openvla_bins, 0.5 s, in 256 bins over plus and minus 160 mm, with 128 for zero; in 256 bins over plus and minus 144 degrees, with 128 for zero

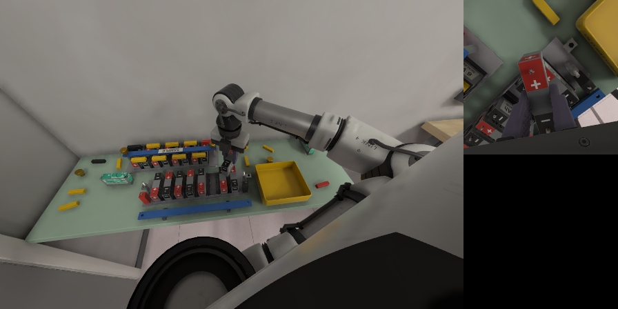R -5 15 553, 0 67 74, 91 30 -28, 24. Base. Head -28 48. Camera 543, 0 -66 -75

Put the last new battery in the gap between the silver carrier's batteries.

81 155 118 128 112 110 0 128 128 128 128 128
